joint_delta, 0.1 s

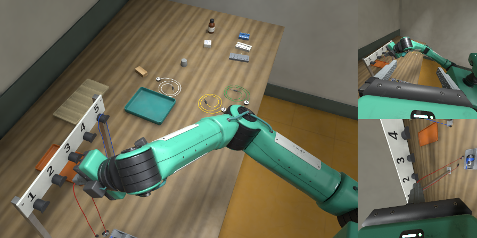R joints 106 10 -69 76 -125 93 148, 736 10 420, 76 2 -65, -65 -1 -76, 0. L joints 101 46 -29 88 -52 88 -8, 468 239 624, 15 -94 -31, -99 -16 1, 110. Torso joints 468. Base. Camera 399 269 1079, 23 -59 -77, -92 -38 1

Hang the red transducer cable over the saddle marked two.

R498499499478496483485500 B500500500
